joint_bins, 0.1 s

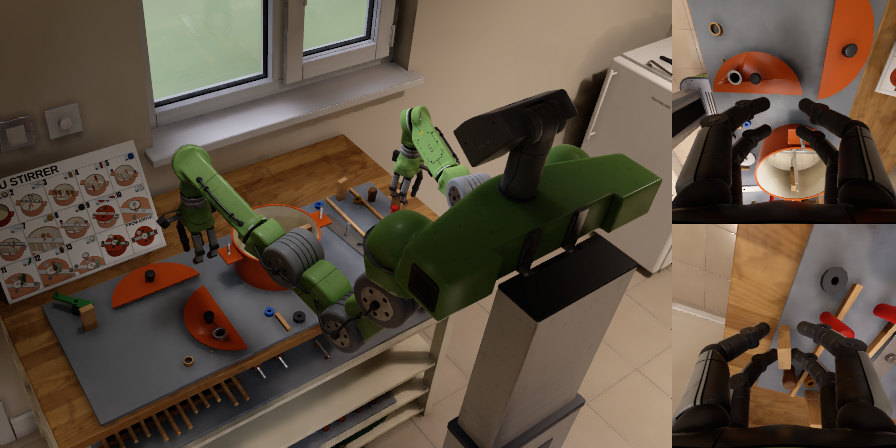R joints 13 33 43 24 137 123 13, 639 -329 79, 1 0 -100, -36 93 -1, 29, tips 18 -23 147, 18 23 147, -18 14 148, -18 -13 148. L joints 16 28 69 13 123 145 -73, 603 341 202, 0 0 -100, 100 1 0, 31, tips 18 23 146, 18 -23 147, -18 -23 147, -18 23 147. Torso joints 700. Base. Camera -546 833 1367, 60 -46 -65, -56 -82 7

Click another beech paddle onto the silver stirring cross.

128 127 133 127 125 133 125 59 128 128 128 128 128 128 128 128 128 128 128 128 128 128 128 128 128 128 128 63 128 128 128 128 128 128 128 128 128 128 128 128 128 128 128 128
